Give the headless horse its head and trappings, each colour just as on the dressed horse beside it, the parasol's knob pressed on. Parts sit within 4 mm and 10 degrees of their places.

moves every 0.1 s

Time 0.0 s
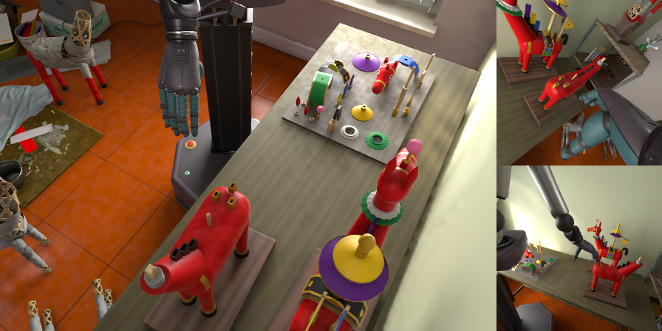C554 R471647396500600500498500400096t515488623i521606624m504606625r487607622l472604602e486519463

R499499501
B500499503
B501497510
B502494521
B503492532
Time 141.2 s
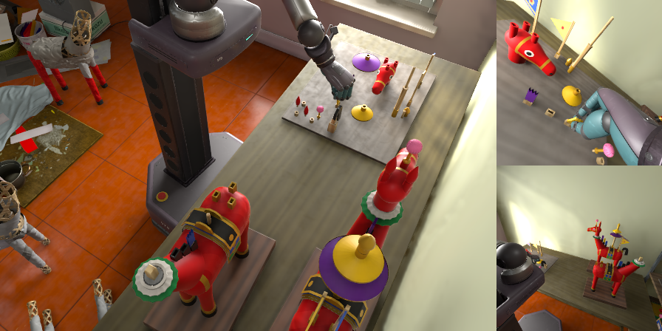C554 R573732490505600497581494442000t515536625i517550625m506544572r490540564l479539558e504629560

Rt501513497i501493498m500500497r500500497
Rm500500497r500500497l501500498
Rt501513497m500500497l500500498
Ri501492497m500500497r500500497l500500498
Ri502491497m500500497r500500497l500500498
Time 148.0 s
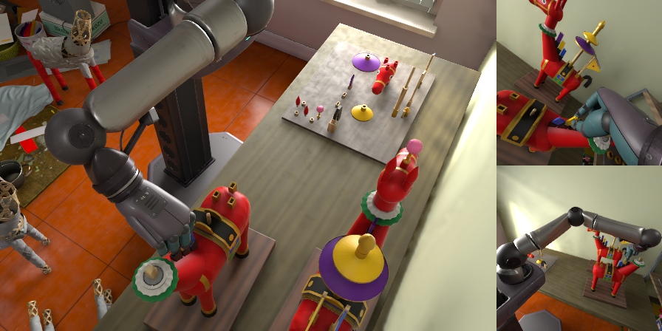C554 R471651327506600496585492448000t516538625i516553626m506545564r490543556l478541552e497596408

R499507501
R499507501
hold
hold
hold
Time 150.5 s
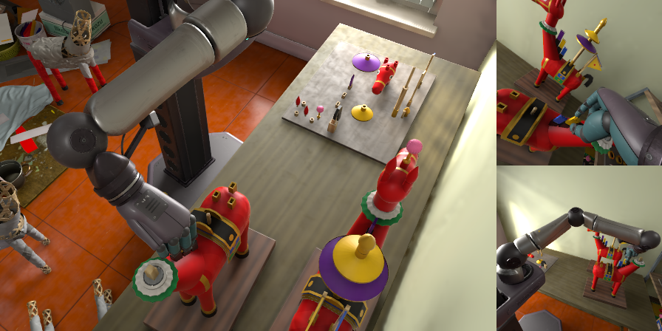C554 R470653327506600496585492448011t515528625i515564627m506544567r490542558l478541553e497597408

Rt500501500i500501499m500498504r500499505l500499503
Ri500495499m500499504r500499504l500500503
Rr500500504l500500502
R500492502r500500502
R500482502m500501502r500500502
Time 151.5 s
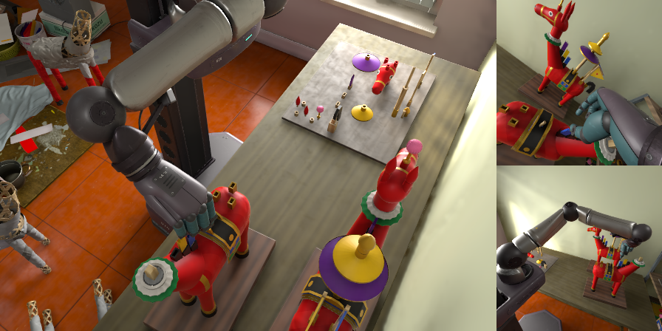C554 R479648335506600495585492448010t515529625i515565625m507543574r490540566l479540559e506591415

R548518553500500501500e550489546
R549520554e548491549
R549521554e544493551
R549521553500500500500e541495553
R549520553e538496556
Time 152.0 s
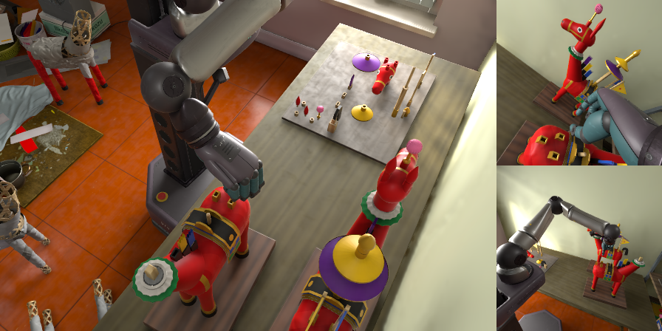C554 R496655354506600495585493448010t515529625i515565625m507543574r490540566l478539559e525587435

R549520553499500500500e535498558
R549521553e532499561
R549521552499500501500e528501563
R549521552499500501500e524502566
R549520552499500501500e521504569
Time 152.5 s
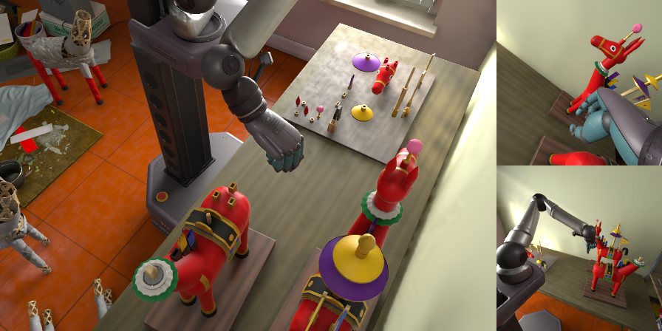C554 R518665376505600493585492448010t515529625i515565625m507543574r490540566l478539559e537587459

R548520553498500501500e517506571
R548519553498500501500e514508574
R548519554497500502500
R547519554497501502500
R547520555497500502500e497513579
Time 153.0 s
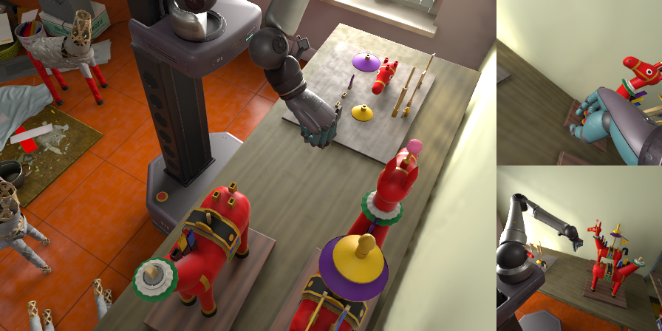C554 R538673397503599490585492448010t515529625i515565625m507543574r490540566l478539559e542590488

R546520555496500502500e491515578
R546519556496500502500e485517577
R544519556495501502500e479517576
R543519558495501502500e473516573
R541519559495501502500e468515568
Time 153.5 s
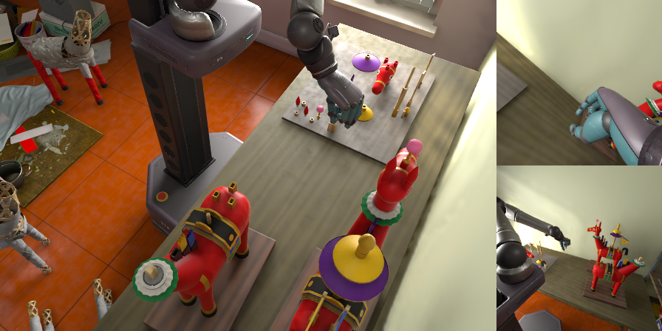C554 R555680417500599485585493448010t515529625i515565625m507543574r490540566l478539559e537596518

R540519561495500502500
R538520561494500503500
R536520563494500503500
R532522564493501504500
R529523565493501504500
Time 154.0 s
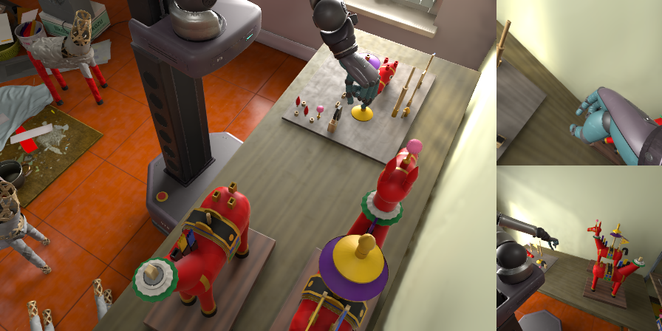C554 R571689443495597477585492447010t515529625i515565625m507543574r490540566l478539559e522599539

R524523559494501504500e482445477
R521518551494500502500
R518512543495500500500
R516509540495500500500
R514513545495500502500
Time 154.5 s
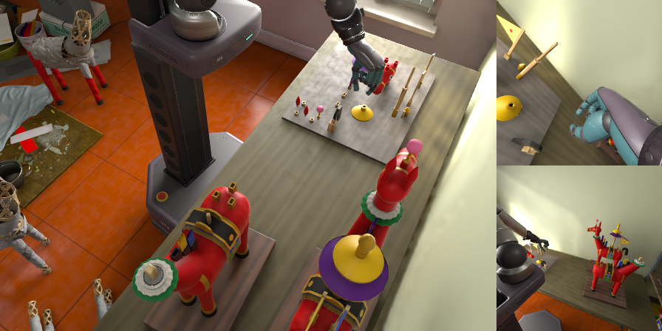C554 R580697463491595470584491447010t515529625i515565625m507543574r490540566l478539559e519579526

R514520555494501504500
R513526562493501505500
R511530566493502505500
R508533567492502505500e514534519
R506535567492502505500e513540524
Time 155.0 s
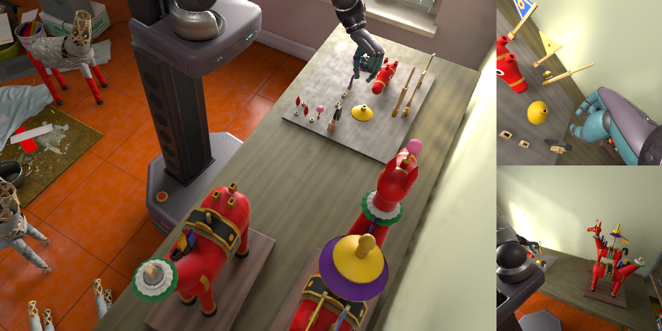C554 R585706486485591461584491447010t515529625i515565625m507543574r490540566l478539559e524584525

R504537566493501505500e511545527
R503537563494501504500
R502536552495501503500
R501533540
R500524524
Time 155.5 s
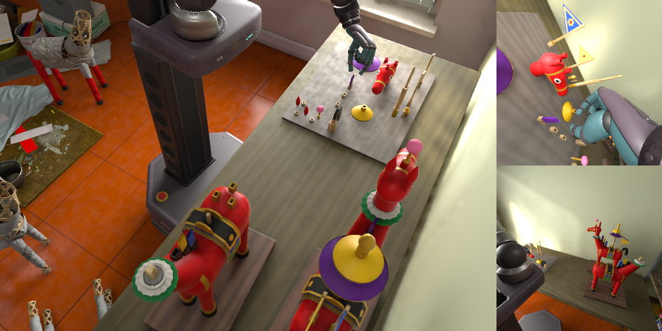C554 R587720509479586453584491446010t515529625i515565625m507543574r490540566l478539559e528601535

R499514512
R499505504500500500500
hold
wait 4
R499499499
R499499498
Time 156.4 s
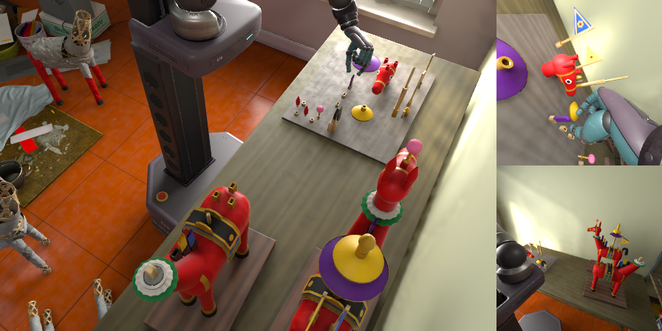C554 R587724512479586453584491446010t515529625i515565625m507543574r490540566l478539559e529605536

hold
hold
hold
R499509500501500500500
R499518500
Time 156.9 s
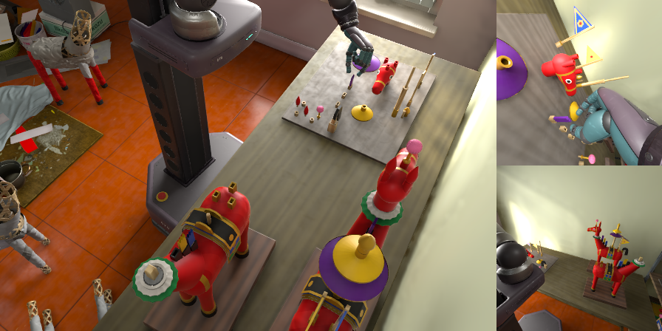C554 R587725512479586453584491446010t515529625i515565625m507543574r490540566l478539559e529605536

R499524499e505521504
R500523499501500500500e504520504
R499516499
hold
hold
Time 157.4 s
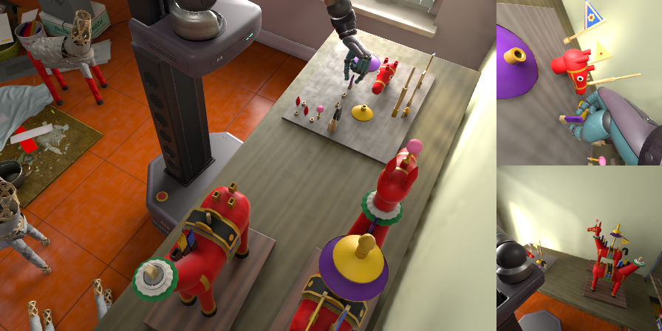C554 R587732512479586454584492446010t515529625i515565625m507543574r490540566l478539559e531612537

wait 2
Rt500506500i501496500
hold
Rt499506500i500496500
Rt500505499i500496500
Rt500505499i500496500
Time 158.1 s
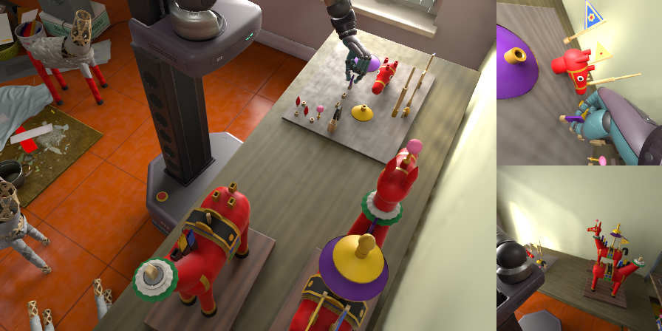C554 R587732512479586454584492446001t515536625i516560625m507543574r490540566l478539559e531612537

Rt500505500i500496500
Ri501495500
Rt500503500i501495500
Rt500502499i500497499
Rt501507497i501494497m500500498r500501498l501500498
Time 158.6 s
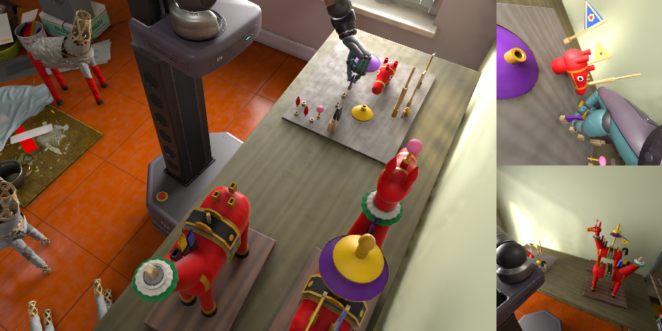C554 R587732512479586454584492446000t515539625i516556626m507543574r490540566l478539559e531612537

Rt501508497i501493497m500500497r500500497
Rt501509497i501492497m500500497l501500497
Ri501492498m500500497r500500497
Rt501508498m500500497r500500497l501500498
Rm500500497r500500497l500500498
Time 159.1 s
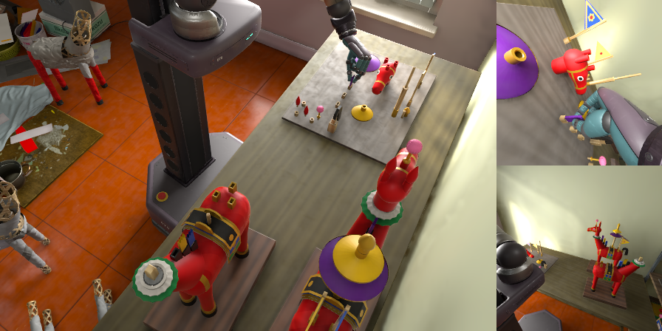C554 R587732512479586454584492446000t515540624i516556626m507544569r490540562l479539556e531612537

hold
R499498499m500500497r500500497l500501498
R499490499
R498479498
R495466493500501500500m500501498r500501499l500501499
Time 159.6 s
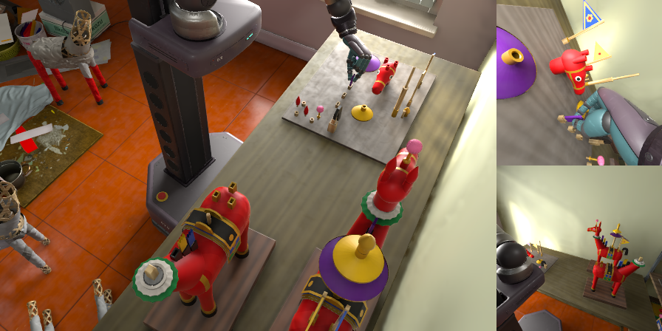C554 R587731512479586454584492446000t515540624i516556626m507544566r490540558l479540553e530610537

R490456485500502500500e489460491
R483451473500504500500e486453488
R477450463500506500500m500500499r499501499l500501499e484451485
R472452455500508500500e484451481
R469455450500509500500e484454478
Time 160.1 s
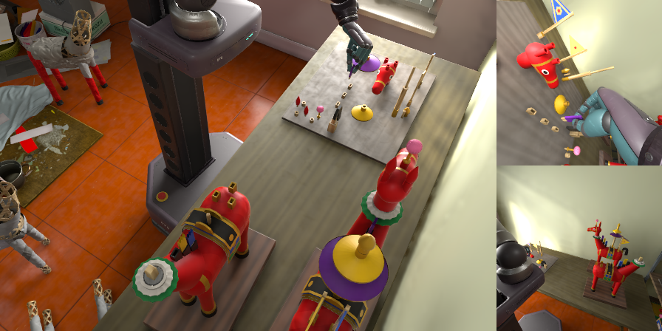C554 R581712502477587456581492441000t515540624i516556626m507545564r490541557l478541552e525592532

R467458447500509500500r500502499e484456476
R466460446500509500500e483459475
R465462445499508500500e482462475
R465463445499508501500e481464474
R464465444499508501500e480466474
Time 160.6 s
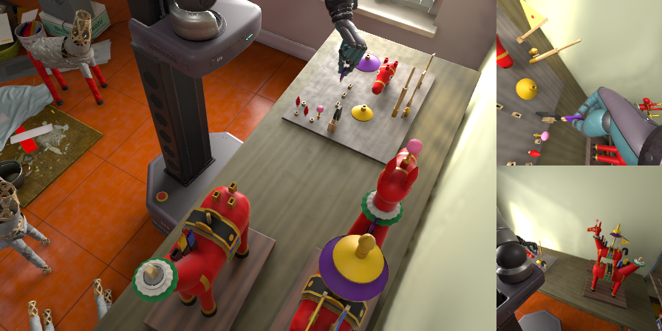C554 R567697481472587459573492432000t515540624i516556626m507545564r490543556l478542551e518575522

R464466444500507501500e479467473
R463467444500507500500e478469472
R463468443500506500500e477470471
R463468443500505500500e475472471
R463469442500505500500e474474471
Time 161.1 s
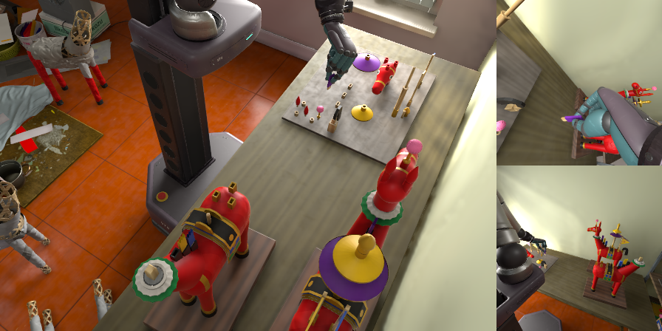C554 R553683458468587462567492426000t515540624i516556626m507545564r490543556l478542551e509562510

R463470442500504500500
R463470442499504500500
R463471442
R462471442
R462472442500501500500
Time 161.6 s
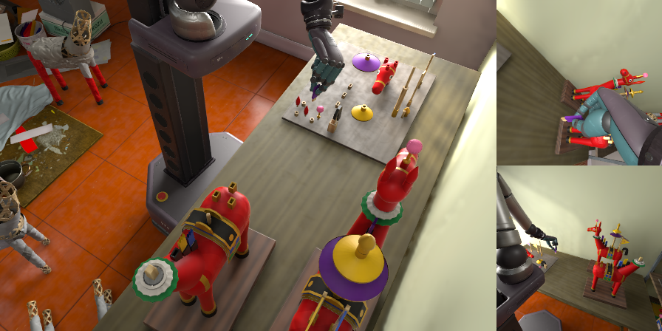C554 R539672435466586463564492423000t515540624i516556626m507545564r490543556l478542551e497553498

R461472442
R461473442500500500500e462487474
R461473442
R461474442499498500500
R461474442499497500500
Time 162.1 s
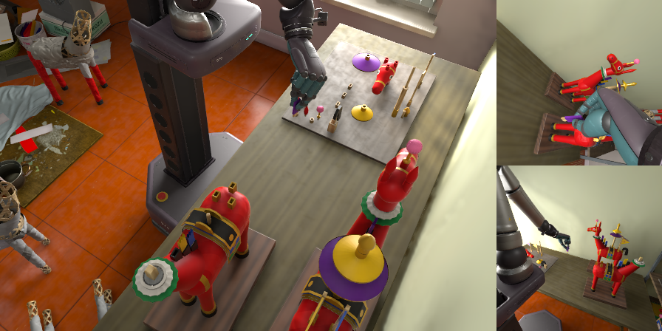C554 R525661412466587463564492423000t515540624i516556626m507545564r490543556l478542551e482547486

R461475441499496500500
R461475441500496500500
R461475441500495500500
R461475441500494501500
R461475441499494500500
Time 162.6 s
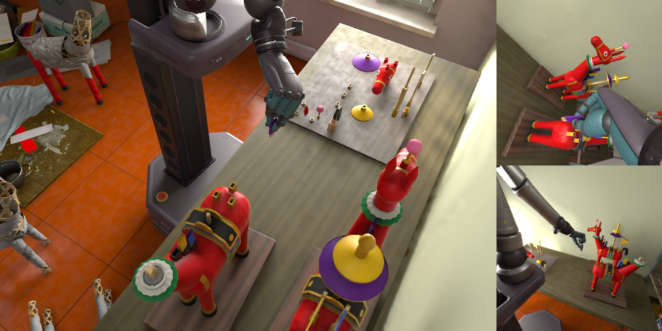C554 R511653391468587462568492427000t515540624i516556626m507545564r490543556l478542551e474546482

R461476441499493500500e519502488
R460477441499493500500e525504481
R460478440500492500500e531506473
R460479440500491500500e536510464
R460481440500491500500e536514455
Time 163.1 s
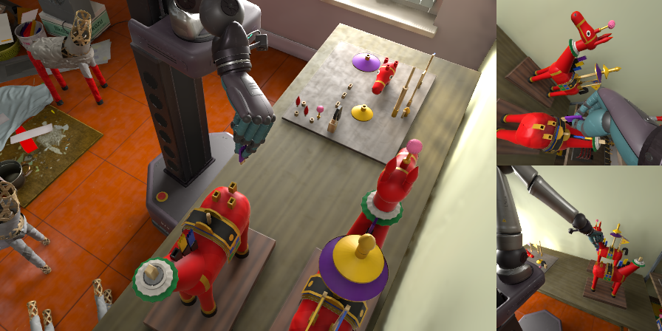C554 R496644367472586458574492434000t515540624i516556626m507545564r490543556l478542551e485548474

R460483440500491500500e533517447
R459484440500490500500e526521440
R459487440500490500500e517524435
R459491440500490499500e507528431
R459497441499490499500e498531430
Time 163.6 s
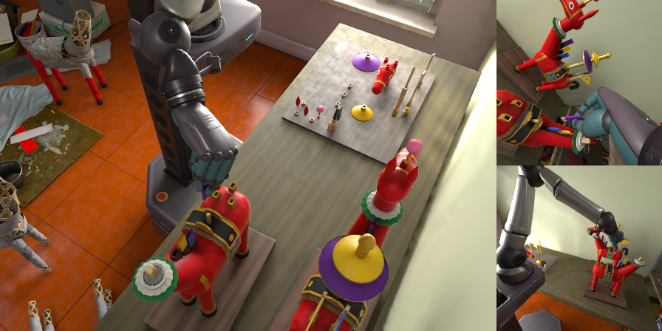C554 R479637341478586455583493445000t515540624i516556626m507545564r490543556l478542551e495556451

R461505444499491499500
R469515456
R478521470500496500500
R488518484
hold
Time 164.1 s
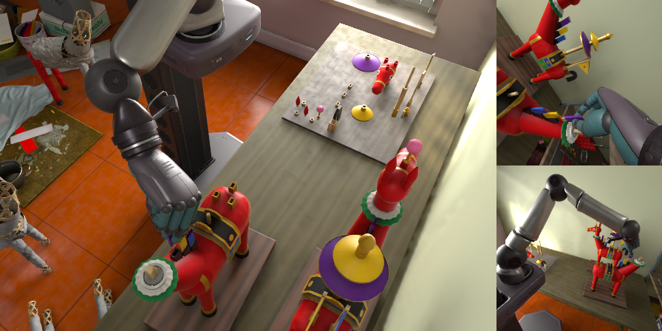C554 R468642323482587453588493452000t515540624i516556626m507545564r490543556l478542551e491567430

hold
hold
hold
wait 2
R501499503
hold
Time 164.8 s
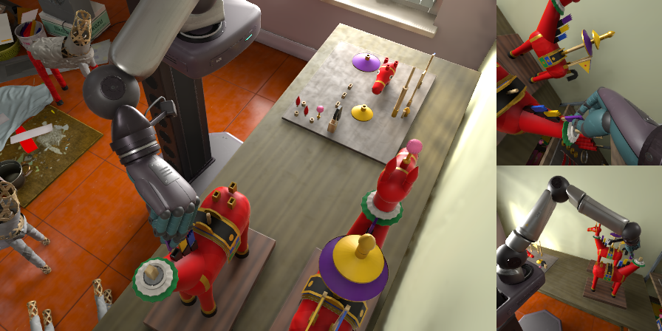C554 R468643323482586453588493453000t515540624i516556626m507545564r490543556l478542551e491567429

hold
hold
hold
R499500501
R499502501499500498500
R498504501498500497500
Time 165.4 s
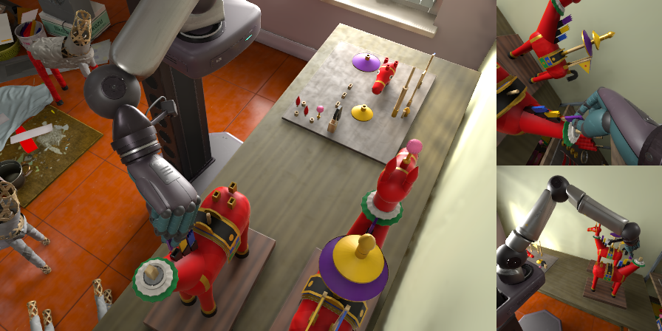C554 R468643323482586453588492453000t515540624i516556626m507545564r490543556l478542551e491567429

R497506501498501497500
R498506501
R498507501499500498500
R499507501499500499500
R499507501
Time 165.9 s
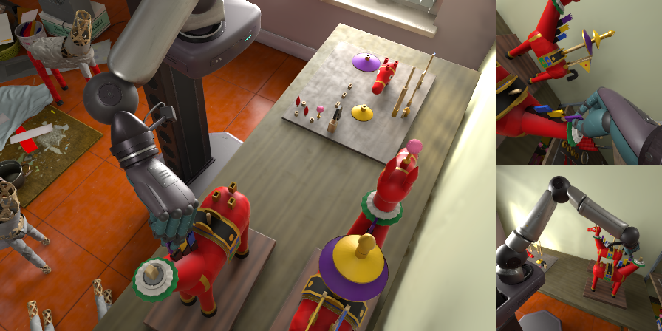C554 R467646323485586451587489452000t515540624i516556626m507545564r490543556l478542551e490568428

R500507501
R500507501
R500507501
R500507501t502508497
hold
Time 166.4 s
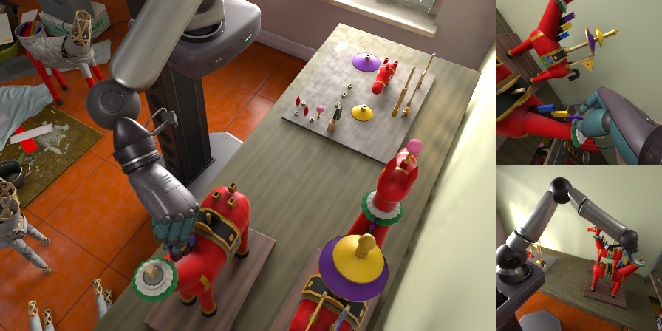C554 R468649323485586451587488452000t515540624i516556626m507545564r490543556l478542551e490569427

hold
hold
hold
hold
hold
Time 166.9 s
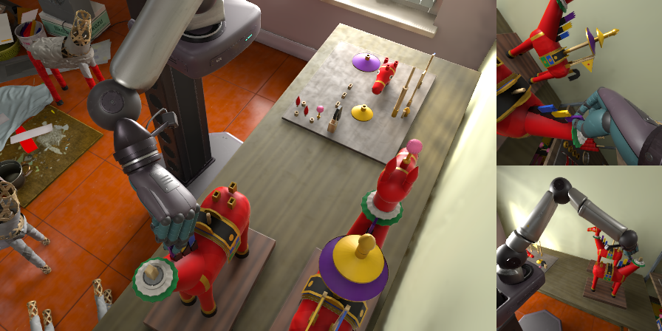C554 R468649323485586451587488452000t515541624i516556626m507545564r490543556l478542551e490569427

hold
Rt502507498i501493497
Rt501503499i501497499
Rt500499500i500501500
Rt500497500i500503500
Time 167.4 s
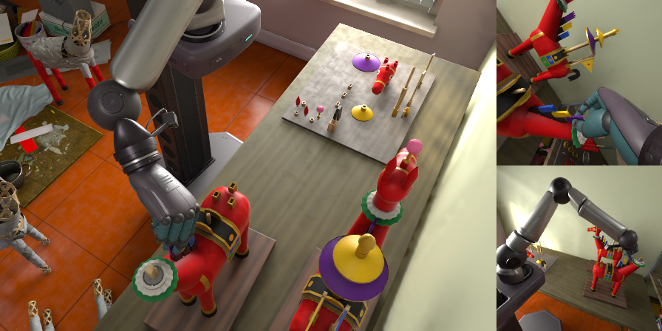C554 R468649323485586451587488452000t515539624i516557626m507545564r490543556l478542551e490569427

Rt500496500i499504500
Rt500488500i499511500m500499503r500499502l500499502
Ri499508500m500498504r500498506l500499503
Rt500492500m500499507r500499504l500499503
Rr500497504l501498504
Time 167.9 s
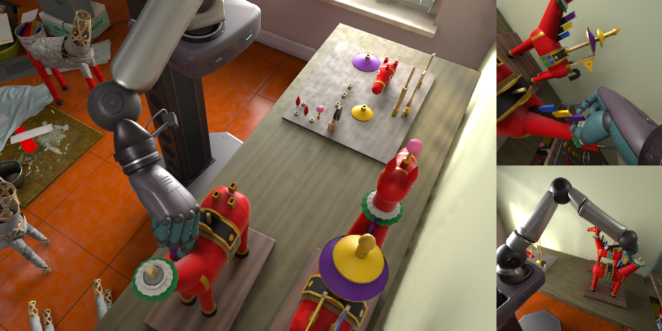C554 R468650323485586451587488452012t515528624i515566626m507543568r490541561l478541554e490569427

Rm500500504r500498504
Rl501499503
R499490502m499500502
R500478502m499500502r500501501l500500502
R503464507r500501501e504488517
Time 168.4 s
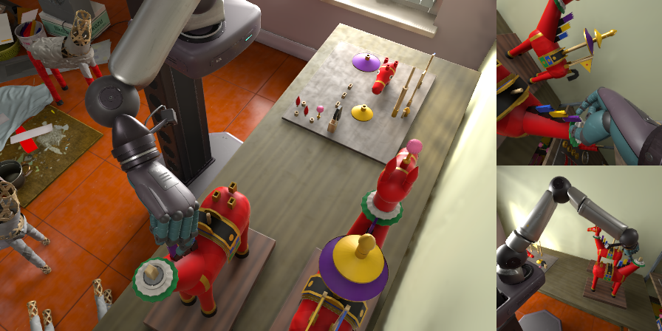C554 R468646323485586451587488452013t515527624i515567626m506543573r490540565l479539559e490568428

R509457514501501500500m500501502
R520461529502504499500m500501501r500500501
R530474543503507498500
R537489554504510498500
R540501560504511498500e507472566
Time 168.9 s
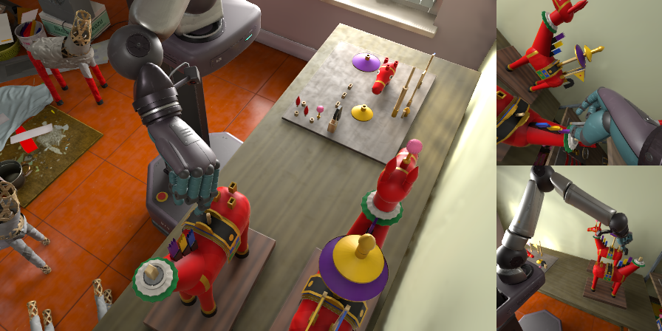C554 R477635336483588455583488445013t515527624i515567626m506543574r490540566l479539559e493558444

R541509561505512498500
R541514561505512497500
R541517560505512497500
R540520559505511497500
R540522559505510497500
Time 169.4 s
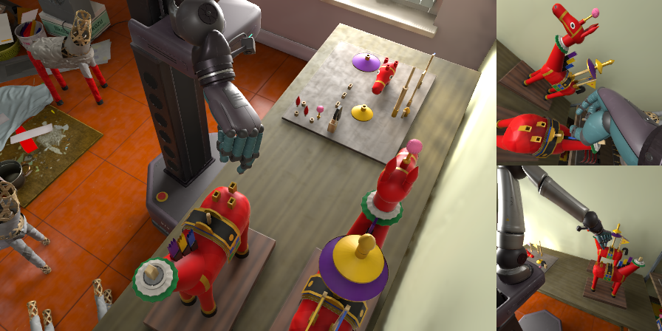C554 R494641360479591464573489432013t515527624i515567626m506543574r490540566l479539559e490550468

R539523558505509497500e479491538
R539524558504508496500e483494533
R539525557504507496500e491497530
R539526558504506496500
R539527557504505496500
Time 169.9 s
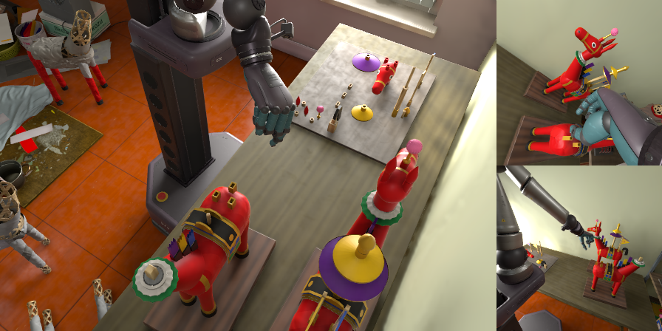C554 R508650381480594471565490425013t515527624i515567626m506543574r490540566l479539559e483547481

R539527557504504496500
R538528557504502496500
R538529557504501496500
R537530556505500496500e504501506
R537531556505499496500
